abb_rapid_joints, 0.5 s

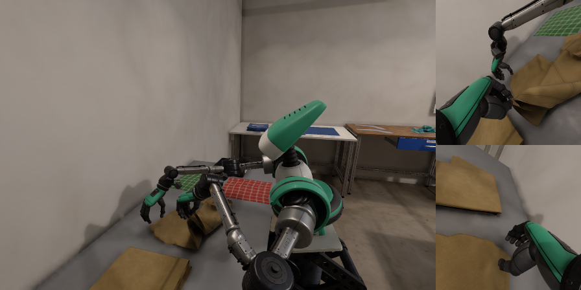R joints 92 -1 -65 47 70 -63 -9, 674 104 76, -1 1 -100, 63 78 0, 45, tips 15 17 124, 21 77 125, 4 77 125, -12 77 122, -28 79 109. L joints 81 73 -49 133 76 -73 33, 472 179 172, 9 -4 -100, -90 43 -10, 0, tips 16 -50 121, 22 -61 126, 5 -48 123, -12 -50 122, -27 -52 109. Torso joints 161. Base. Camera 208 884 681, 20 -94 -29, -98 -20 -1
T_ROB_R: MoveAbsJ [92.4,-0.8,-64.8,47.0,70.0,-63.5,-8.6], vmax, fine, tool0;
T_ROB_R: g_MoveTo 44.5;
T_ROB_R: Set_thumb [15.3,17.2,124.1];
T_ROB_R: Set_index [21.0,76.8,125.2];
T_ROB_R: Set_middle [4.3,76.7,125.1];
T_ROB_R: Set_ring [-12.4,77.0,121.8];
T_ROB_R: Set_little [-27.6,79.0,109.1];
T_ROB_L: MoveAbsJ [81.3,73.1,-49.2,132.8,75.7,-72.6,32.9], vmax, fine, tool0;
T_ROB_L: g_MoveTo 0.0;
T_ROB_L: Set_thumb [15.6,-49.6,120.5];
T_ROB_L: Set_index [21.6,-61.1,126.3];
T_ROB_L: Set_middle [4.6,-48.5,122.6];
T_ROB_L: Set_ring [-12.3,-49.9,121.7];
T_ROB_L: Set_little [-27.5,-51.8,109.0];
Set_torso [161.5];
Set_base [0.0,0.0,0.0];

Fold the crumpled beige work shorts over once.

T_ROB_R: MoveAbsJ [92.9,-4.1,-71.3,40.4,86.4,-61.1,-29.4], vmax, fine, tool0;
T_ROB_R: g_MoveTo 44.4;
T_ROB_R: Set_thumb [15.4,16.9,124.2];
T_ROB_R: Set_index [21.0,76.9,125.2];
T_ROB_R: Set_middle [4.3,76.8,125.0];
T_ROB_R: Set_ring [-12.4,76.9,121.8];
T_ROB_R: Set_little [-27.5,78.9,109.0];
T_ROB_L: MoveAbsJ [81.1,73.1,-49.4,132.8,75.5,-72.5,32.9], vmax, fine, tool0;
T_ROB_L: Set_thumb [18.7,-71.0,108.4];
T_ROB_L: Set_index [19.8,-39.7,117.9];
T_ROB_L: Set_middle [4.8,-45.3,121.0];
T_ROB_L: Set_ring [-12.3,-49.8,121.7];
Set_torso [162.4];
